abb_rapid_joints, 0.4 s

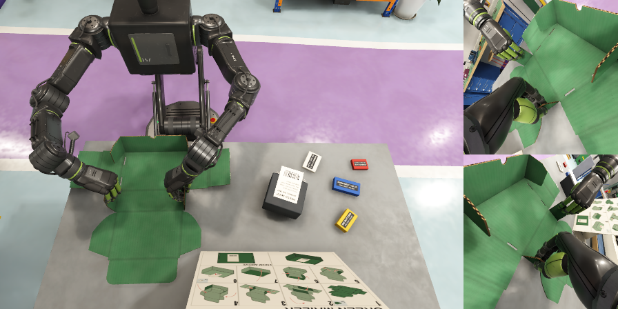R joints 82 23 -59 57 89 -83 -62, 625 -129 854, 21 -12 -97, 3 99 -12, 0, tips 15 40 124, 21 53 125, 4 53 125, -13 51 122, -28 51 109. L joints 90 22 -75 54 101 -77 -64, 628 113 858, 21 13 -97, -1 99 13, 0, tips 15 -39 124, 21 -52 126, 3 -52 124, -13 -51 122, -27 -50 109. Torso joints 250. Base. Camera 922 244 1657, -46 3 -89, 5 100 2
T_ROB_R: MoveAbsJ [82.0,23.0,-59.4,57.2,88.6,-83.2,-62.1], vmax, fine, tool0;
T_ROB_R: g_MoveTo 0.0;
T_ROB_R: Set_thumb [15.4,39.8,124.0];
T_ROB_R: Set_index [21.4,52.7,124.6];
T_ROB_R: Set_middle [4.4,52.8,124.9];
T_ROB_R: Set_ring [-13.2,51.3,122.3];
T_ROB_R: Set_little [-27.6,51.0,109.5];
T_ROB_L: MoveAbsJ [89.6,22.4,-75.4,54.2,101.3,-76.8,-63.9], vmax, fine, tool0;
T_ROB_L: g_MoveTo 0.0;
T_ROB_L: Set_thumb [15.1,-39.1,124.1];
T_ROB_L: Set_index [20.9,-52.0,125.5];
T_ROB_L: Set_middle [3.4,-52.1,124.2];
T_ROB_L: Set_ring [-12.5,-50.8,122.0];
T_ROB_L: Set_little [-27.4,-49.6,109.3];
Set_torso [250.1];
Set_base [0.0,0.0,0.0];

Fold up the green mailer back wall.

T_ROB_R: MoveAbsJ [77.0,31.7,-59.1,77.5,82.9,-72.9,-55.8], vmax, fine, tool0;
T_ROB_R: Set_thumb [18.4,65.8,112.0];
T_ROB_R: Set_index [20.1,40.4,119.0];
T_ROB_R: Set_middle [4.7,45.4,121.3];
T_ROB_R: Set_ring [-11.8,46.1,120.3];
T_ROB_R: Set_little [-27.5,51.0,109.5];
T_ROB_L: MoveAbsJ [87.6,32.4,-76.7,75.8,93.7,-64.0,-55.7], vmax, fine, tool0;
T_ROB_L: Set_thumb [18.2,-65.9,111.6];
T_ROB_L: Set_index [19.5,-35.3,117.8];
T_ROB_L: Set_middle [4.2,-47.1,121.9];
T_ROB_L: Set_ring [-11.5,-45.8,119.1];
T_ROB_L: Set_little [-27.5,-49.0,109.3];
Set_torso [249.1];
Set_base [-0.2,0.2,0.0];
